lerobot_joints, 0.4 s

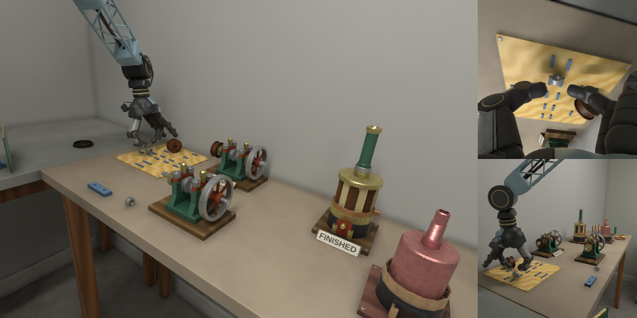R joints -21 57 -5 73 -5 53 23, 838 216 904, -1 -16 -99, 100 -3 0, 33, tips 0 -29 158, 30 122 159, 0 26 160, -30 124 157. Torso joints 566. Base. Camera 68 -464 1253, 87 35 -36, 40 -91 9
{"j1.pos": -21.4, "j2.pos": 57.2, "j3.pos": -5.1, "j4.pos": 73.1, "j5.pos": -5.2, "j6.pos": 53.3, "j7.pos": 23.3, "grip.pos": 21, "thumb_x.pos": 0.0, "thumb_y.pos": -29.5, "thumb_z.pos": 158.2, "index_x.pos": 30.3, "index_y.pos": 122.2, "index_z.pos": 159.2, "middle_x.pos": 0.0, "middle_y.pos": 26.4, "middle_z.pos": 159.7, "ring_x.pos": -30.3, "ring_y.pos": 124.3, "ring_z.pos": 157.1, "t1.pos": 566.3, "forward.pos": 0.0, "left.pos": 0.0, "turn_left.pos": 0.0}

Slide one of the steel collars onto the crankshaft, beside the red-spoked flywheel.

{"j1.pos": -21.2, "j2.pos": 58.2, "j3.pos": -5.1, "j4.pos": 73.1, "j5.pos": -5.1, "j6.pos": 52.2, "j7.pos": 23.2, "grip.pos": 22, "thumb_x.pos": 0.0, "thumb_y.pos": -29.3, "thumb_z.pos": 158.3, "index_x.pos": 30.3, "index_y.pos": 125.5, "index_z.pos": 156.0, "middle_x.pos": 0.0, "middle_y.pos": 26.6, "middle_z.pos": 159.9, "ring_x.pos": -30.3, "ring_y.pos": 125.0, "ring_z.pos": 157.0, "t1.pos": 566.2, "forward.pos": 0.1, "left.pos": 0.0, "turn_left.pos": 0.0}
